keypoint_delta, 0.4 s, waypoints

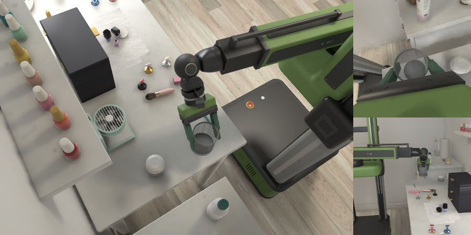R 152 887 346, 30 76 -58, -89 0 -46, 77. Camera 1005, 6 90 43, 100 -7 0

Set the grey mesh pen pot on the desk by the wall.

R501484498494503501502504505
